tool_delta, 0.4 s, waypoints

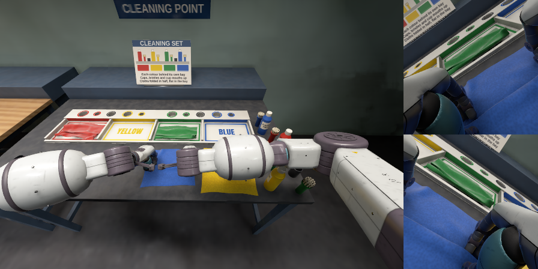R -58 614 382, 0 100 2, 3 -2 100, 15, tips 22 43 151, 30 76 153, 6 82 154. L -244 614 384, 0 100 1, -3 1 -100, 17, tips 22 -44 150, 29 -77 153, 6 -86 154. Base. Head 0 46. Camera 633, 0 72 70, 100 0 0

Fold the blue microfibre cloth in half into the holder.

R500498505501500500488t500507498i500496499m500495499 L500503506498500500492t500497500i500503500m500508499 B500500500 E500500
